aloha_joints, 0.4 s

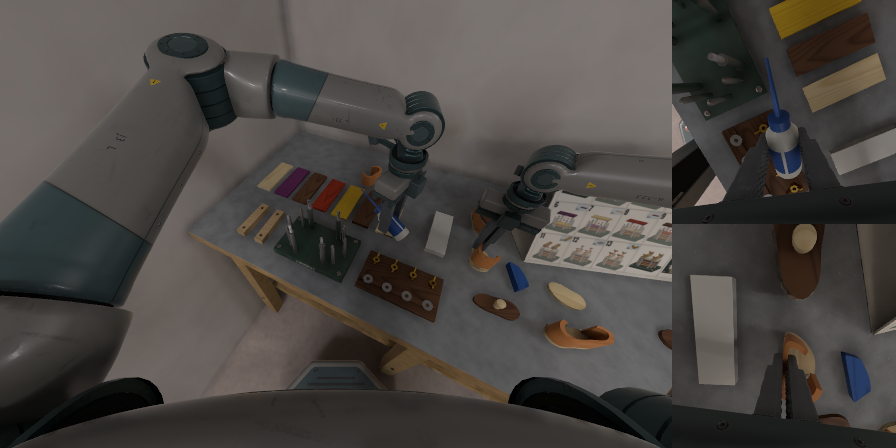R joints 107 70 -122 122 -93 74 84, 471 -404 51, -1 0 -100, -54 -84 0, 6. L joints 100 -1 -98 99 -81 80 145, 483 -136 138, 0 0 -100, 74 -68 0, 37. Torso joints 741. Base. Head 0 52. Camera 132 -4 579, 62 0 -79, 0 -100 0
[1.752, -0.012, -1.709, 1.721, -1.411, 1.404, 2.535, 0.29, 1.873, 1.218, -2.134, 2.133, -1.629, 1.285, 1.460, 0.04, 0.741, 0.000, 0.000, 0.000, 0.000, 0.902]

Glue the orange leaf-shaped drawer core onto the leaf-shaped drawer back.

[1.753, -0.012, -1.708, 1.720, -1.410, 1.404, 2.534, 0.21, 1.849, 1.215, -2.138, 2.128, -1.652, 1.264, 1.465, 0.00, 0.741, 0.000, 0.000, 0.000, -0.001, 0.901]
